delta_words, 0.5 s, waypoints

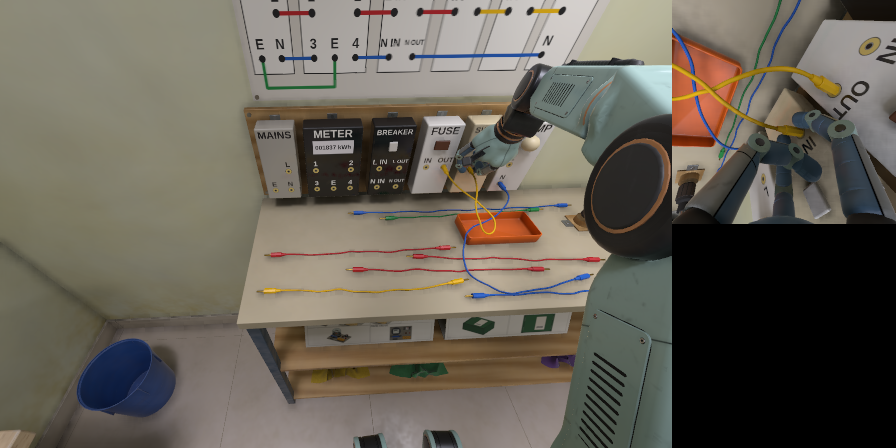R 346 399 576, -2 91 41, -4 -41 91, 29, tips 0 28 100, 17 10 146, -17 9 147. Base. Camera 535, 0 72 70, 100 0 0

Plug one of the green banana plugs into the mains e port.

R left 10 up 20 near 60 ccw 1 close 1t500500502i500499500m500500500 B500500500
